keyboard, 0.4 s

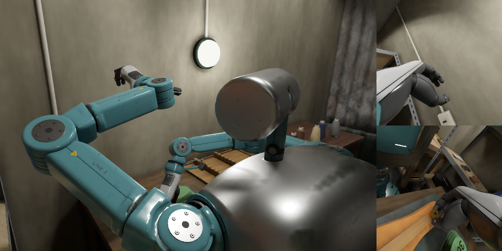R -59 541 736, 1 100 1, -45 2 -89, 11, tips 12 31 124, 25 61 125, 6 54 124. L -204 144 846, -48 55 69, 50 81 -30, 31, tips 15 -24 125, 24 -70 125, 6 -70 125. Base. Camera 614, 0 30 95, 100 0 0

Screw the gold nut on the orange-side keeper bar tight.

R> e34 x11 thumb 1 1 0
